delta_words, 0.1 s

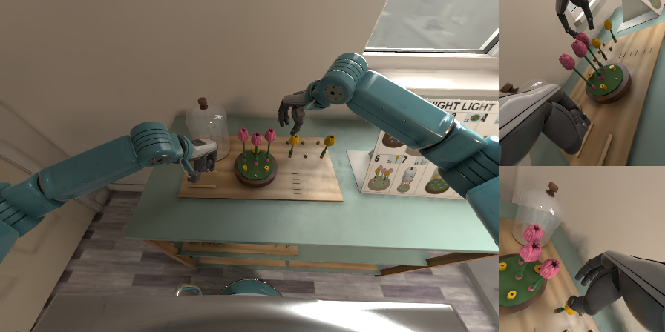R 121 376 426, 0 100 0, -39 0 92, 32, tips 15 23 124, 24 71 126, 6 71 125. L -118 452 325, 1 100 0, -49 0 -87, 0, tips 21 -44 80, 18 -47 124, 6 -43 74. Base. Camera 548, 0 80 59, 100 0 0

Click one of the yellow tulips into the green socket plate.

R right 25 down 25 away 12 ccw 4 open 1t500499500i500500500m499499500 L right 0t500499500i500499500m501500501 B500500500
